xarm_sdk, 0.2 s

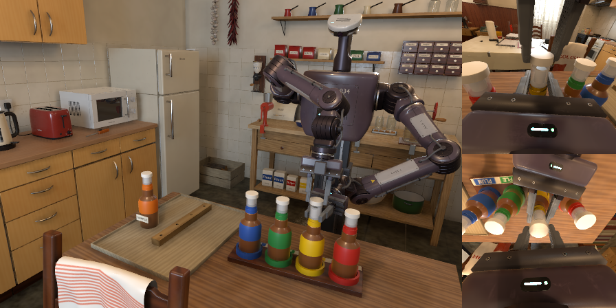R 599 50 251, 21 1 -98, -9 100 0, 39. L 600 49 199, 97 -22 -12, -22 -98 0, 33. Base. Camera 1487 193 646, -86 -41 -29, -44 90 3
right.set_servo_cartesian([598.7, 49.8, 250.5, -179.7, 12.2, -175.0])
right.set_gripper_position(298)
left.set_servo_cartesian([599.9, 49.2, 198.8, 178.3, -83.3, -11.1])
left.set_gripper_position(253)
base.move(0.0, 0.0, 0.0)

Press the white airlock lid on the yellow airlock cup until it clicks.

right.set_servo_cartesian([600.6, 49.1, 257.6, -179.8, 12.2, -175.0])
right.set_gripper_position(214)
left.set_servo_cartesian([599.7, 48.9, 193.7, 180.5, -81.9, -13.6])
left.set_gripper_position(169)
